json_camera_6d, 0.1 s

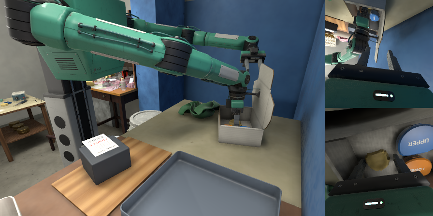R 342 69 827, 9 93 35, -31 36 -88, 76. L 443 -188 856, -21 78 -58, 96 7 -26, 46. Base. Camera 396, -3 -93 -37
{"right": {"position": [0.342, 0.069, 0.827], "rotation": [0.947, 0.027, -0.320, -0.308, 0.360, -0.881], "gripper": 0.076}, "left": {"position": [0.443, -0.188, 0.856], "rotation": [0.161, 0.618, 0.769, 0.964, 0.068, -0.257], "gripper": 0.046}, "base": [0.000, 0.000, 0.000]}

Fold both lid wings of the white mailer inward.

{"right": {"position": [0.342, 0.063, 0.826], "rotation": [0.947, 0.028, -0.320, -0.308, 0.360, -0.881], "gripper": 0.076}, "left": {"position": [0.444, -0.187, 0.855], "rotation": [0.162, 0.618, 0.769, 0.964, 0.068, -0.257], "gripper": 0.046}, "base": [0.000, 0.000, 0.000]}
